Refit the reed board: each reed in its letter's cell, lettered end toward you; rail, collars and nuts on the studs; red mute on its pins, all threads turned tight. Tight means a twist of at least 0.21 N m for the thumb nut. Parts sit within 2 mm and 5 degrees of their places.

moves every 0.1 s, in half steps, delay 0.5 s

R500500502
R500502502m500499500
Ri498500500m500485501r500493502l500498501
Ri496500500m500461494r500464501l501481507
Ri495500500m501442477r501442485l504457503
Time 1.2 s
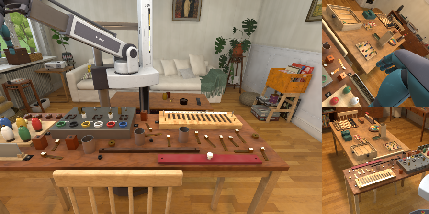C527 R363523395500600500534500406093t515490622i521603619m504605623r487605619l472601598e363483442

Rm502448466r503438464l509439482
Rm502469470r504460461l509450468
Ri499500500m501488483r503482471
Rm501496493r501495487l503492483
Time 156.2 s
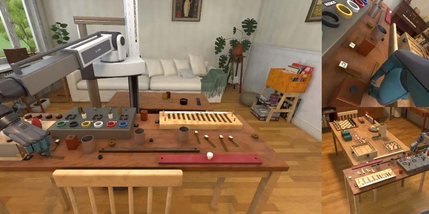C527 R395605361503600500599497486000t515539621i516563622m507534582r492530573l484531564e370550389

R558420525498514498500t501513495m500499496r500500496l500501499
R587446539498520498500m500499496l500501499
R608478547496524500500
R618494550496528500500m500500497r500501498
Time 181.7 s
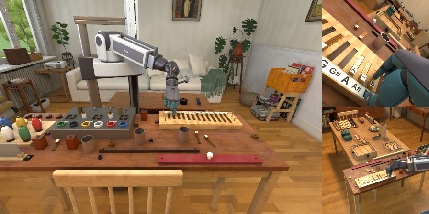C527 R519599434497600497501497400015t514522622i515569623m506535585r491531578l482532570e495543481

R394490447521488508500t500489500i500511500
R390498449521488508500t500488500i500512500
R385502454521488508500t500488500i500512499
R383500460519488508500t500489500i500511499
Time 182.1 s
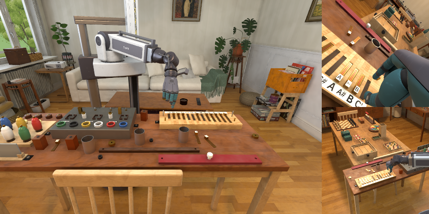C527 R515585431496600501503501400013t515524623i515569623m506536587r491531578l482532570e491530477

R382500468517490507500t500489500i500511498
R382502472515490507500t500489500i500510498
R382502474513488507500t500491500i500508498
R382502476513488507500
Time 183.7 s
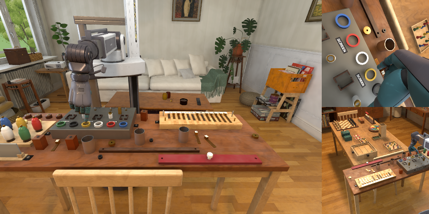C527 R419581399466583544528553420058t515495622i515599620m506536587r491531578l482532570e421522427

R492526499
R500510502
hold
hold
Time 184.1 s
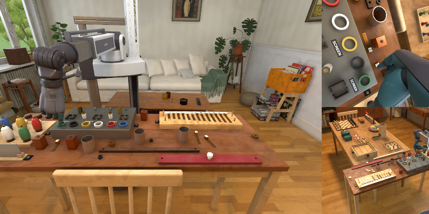C527 R395582392455574550529565429058t515495622i515599620m506536587r491531578l482532570e406524414

hold
R504518504
R507534507
R509538509500498500500
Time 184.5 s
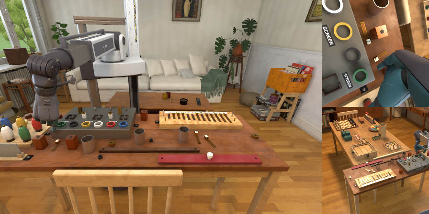C527 R391587390452572550528567431058t515495622i515599620m506536587r491531578l482532570e404528412

R507536507
R504532504
R500526502
R499514494
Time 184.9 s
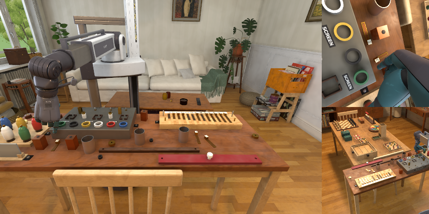C527 R392589391452572550528567431058t515495622i515599620m506536587r491531578l482532570e404530412

R499504484
R502502480
R502502482
R502500482
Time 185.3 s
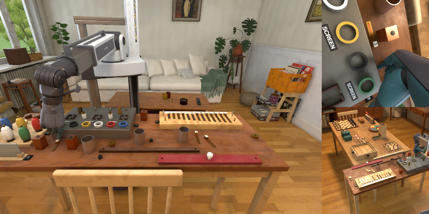C527 R393597391452572550528567431058t515495622i515599620m506536587r491531578l482532570e406536413

R502500482
R502500482
R501500484
R499498492
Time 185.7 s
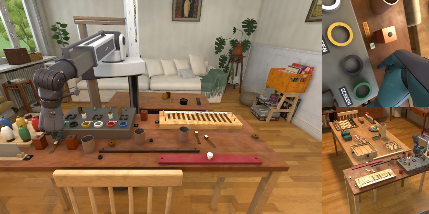C527 R393598388452572550528567431058t515495622i515599620m506536587r491531578l482532570e406537410

R498496502
hold
hold
hold
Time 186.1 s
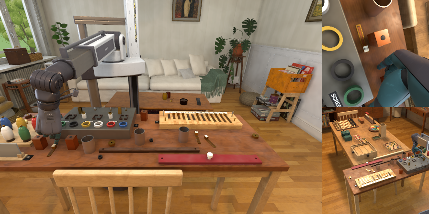C527 R394598384452572550528567431058t515495622i515599620m506536587r491531578l482532570e406537406

hold
hold
R500482502t500503500i500497501
R500464502496500498500t500506500i500494502
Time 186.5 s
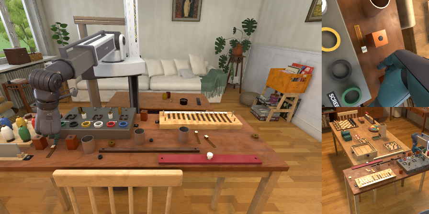C527 R394597383452572550529567431058t515495622i515599620m506536587r491531578l482532570e406537405

R502462498488504495500t500510500i500491502
R503470492479508490500t500511500i500490502
R503484488473512490500t500511500i500489502
R505494486469512489500t500509500i500491501
R505498486467512489500t500507500i500490501
R505498488465512491500t500506500i500490500
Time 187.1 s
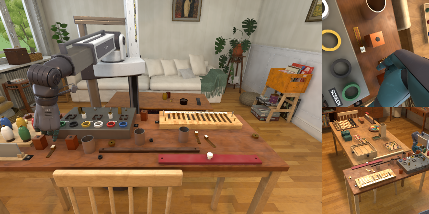C527 R394592383453574548529565430052t515499622i515595621m506536587r491531578l482532570e406534405

R507500489465512491500t500505500i500489500
R509500489466512493500t500505500
R507502489466512495500t500506500i499494500
R507504489464512495500t500507500
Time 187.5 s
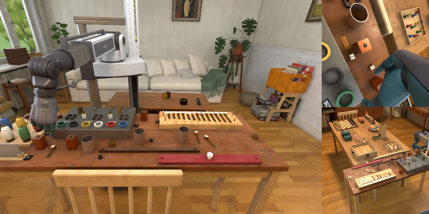C527 R396589380462586535527547416034t515511622i515583623m506536587r491531578l482532570e404529412

R507512489466512497500t500507500
R507524491470510497500t500500499i500496499
R504534494478506498500t500505498i501491499m500499497r500500497l501500499
R502536500t500502500i500501500m500501500r500501500l500500501
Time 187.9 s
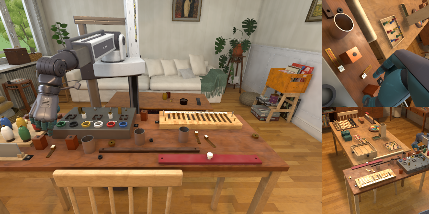C527 R398589376470594516521523405021t515518622i516572623m506536587r491531578l482532570e404531421

R500524502496502500500r500501500
Rt500501501r500500501
Ri500502500m500500501
hold
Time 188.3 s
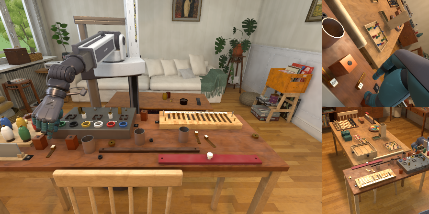C527 R400593373473596496513500401014t515523622i515567623m506536587r491531578l482532570e406537430

R498504500
R494518496500502500500
R491534493500504500500
R488540495500504500500
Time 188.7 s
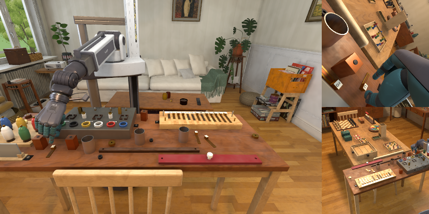C527 R400597372473596493512497401012t515526622i515569623m506537587r491532578l482532570e406542431

R488536497
R492522501
R496508502
hold
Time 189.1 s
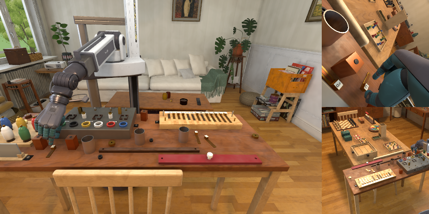C527 R400599371473596494511497401012t515526622i515569623m506537587r491532579l482532570e406543431

Rt500502500
Rt500506500i500497500
hold
Rt500505500i500496500
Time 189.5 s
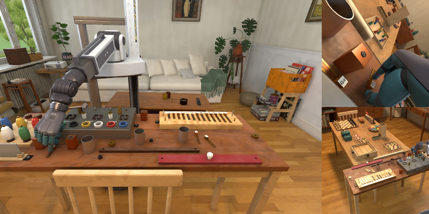C527 R398605371473596494509497401012t515526622i515569623m506537587r491532579l482532571e405549429

Rt500505500i501496500
Rt500504500i501495499
Rt500504500i501495499
Rt500504500i500497500
Rt500503498i499500500m500500499r500500499
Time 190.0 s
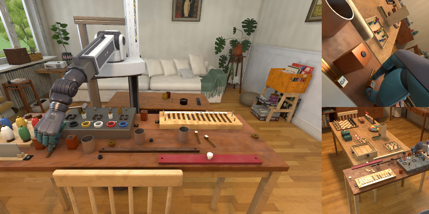C527 R398605371473596494509497401005t515531622i515567623m506536587r491532579l482532571e405549429

Rt501508496i501494499m500499496r500499496l501500497
Rt502513494i502488497m500498496l502499496
Rt501512495i502487497m500498496r500499496
Rt501514495i502485496m500498496r500499496l502500496
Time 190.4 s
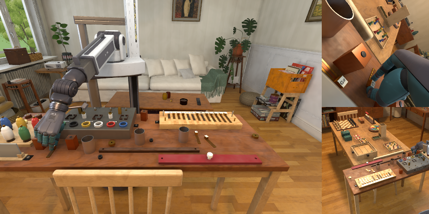C527 R398605371473596494510497401000t515535622i516562622m506536587r491532579l482532571e405549429

Rm501498496r500499496l502500496
Rm501499496r500499496
Rm500499496r500499496l501499496
Rm500499496r500499496l500499496
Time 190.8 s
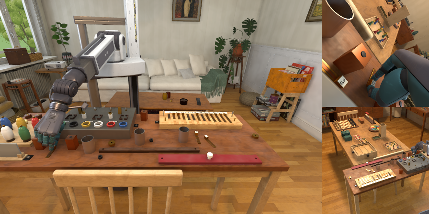C527 R398605371473596494510497401000t516537621i516562622m506535584r491531576l482531567e405549429

R500496502m500499496r500499496
R500474502m500499496r500499496l500500498
R504446504m500499496r500499496l500501498
R523420512500500502500
R548410520m500500497r500500496
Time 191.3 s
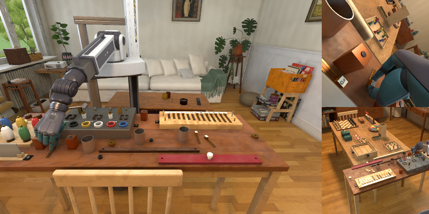C527 R398605371473596494510497401000t515537621i516562622m507533578r492530572l484531562e405549429

R579432535500502504500
R602464547499504506500
R618486550499504506500
R623498546499502506500
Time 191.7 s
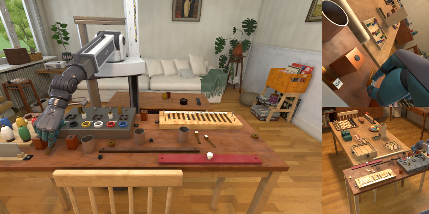C527 R399600371473596494510497401000t515537621i516562622m507532574r492528568l483530558e406544430

R623502545501502506500
R623502545502502504500
R620502548502502504500
R618502552500502504500
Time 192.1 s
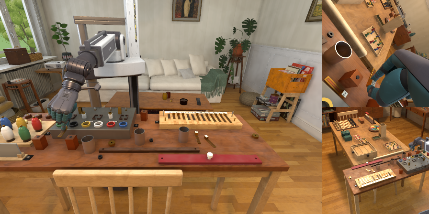C527 R414585378470595494508496400000t515537621i516562622m507532571r492528565l483531557e420533437

R618502558498502504500
R615502566498500504500
R608502571498500504500
R606504577498502502500
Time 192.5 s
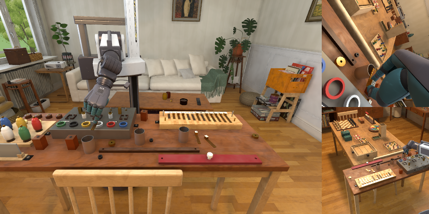C527 R441585388465594495506497400000t515537621i516562622m507532571r492528565l483531557e443533446

R606504579498502502500
R604504579496502502500
R606504577498502502500
R606506573498500502500
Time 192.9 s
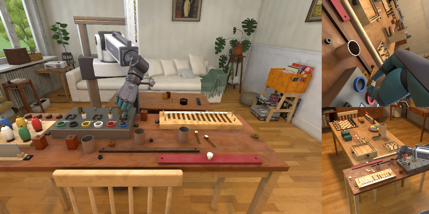C527 R466584400461592493505495400000t515537621i516562622m507532571r492528565l483531557e465533456

R603514569500500504500
R593524562500502502500
R561538539500502502500
R525548516
